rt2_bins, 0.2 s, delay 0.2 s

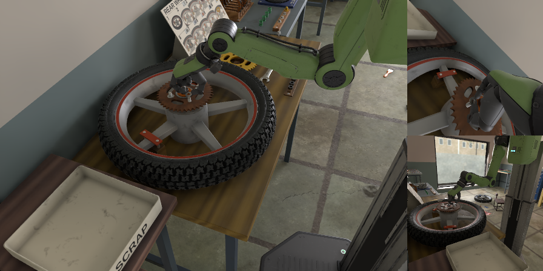R 518 -205 180, 0 -9 -100, 100 -2 1, 6, tips 17 31 107, 18 61 108, 6 44 66, -10 42 59. Base. Camera 272 550 777, 19 -69 -70, -97 -22 -6

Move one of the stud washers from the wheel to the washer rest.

0 117 118 134 126 124 121 247 128 128 128 128 128 128 128 128 128 128 128 128 128 128 128
